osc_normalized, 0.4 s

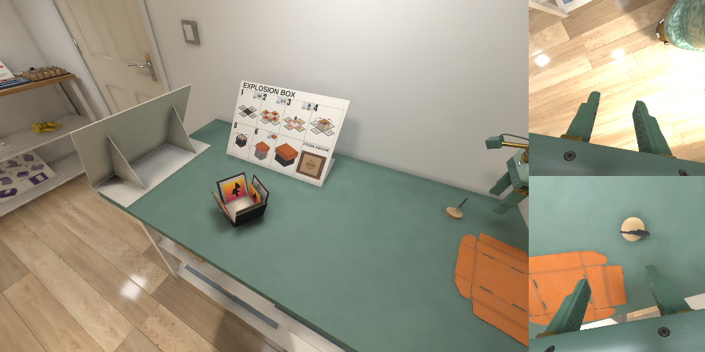R 529 -604 928, 1 -1 -100, 82 -58 1, 66. L 322 463 976, 0 0 -100, -91 -42 0, 40. Base. Camera 173 -1 1326, 75 -1 -66, -1 -100 0

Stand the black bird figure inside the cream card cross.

[0.123, -0.012, -0.006, -0.108, -0.036, 0.647, -0.19, 0.000, 0.000, 0.000, 0.000, 0.000, 0.000, 0.27, 0.000, 0.000, 0.000]
